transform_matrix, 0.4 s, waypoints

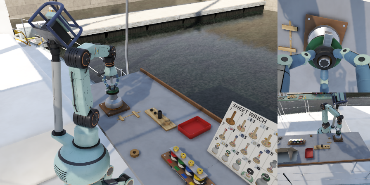R 275 88 178, 0 1 -100, 66 75 1, 42, tips 0 -27 146, 26 14 146, -25 16 146. Base. Camera -743 -1010 941, 67 56 -49, 62 -78 -5
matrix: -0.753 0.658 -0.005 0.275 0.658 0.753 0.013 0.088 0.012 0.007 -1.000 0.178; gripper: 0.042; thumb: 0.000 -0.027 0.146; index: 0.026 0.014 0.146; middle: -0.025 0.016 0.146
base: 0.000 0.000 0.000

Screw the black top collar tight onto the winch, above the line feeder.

matrix: 0.106 0.994 -0.005 0.273 0.994 -0.106 0.010 0.087 0.010 -0.006 -1.000 0.179; gripper: 0.027; thumb: 0.000 -0.017 0.142; index: 0.008 0.007 0.139; middle: -0.009 0.005 0.140
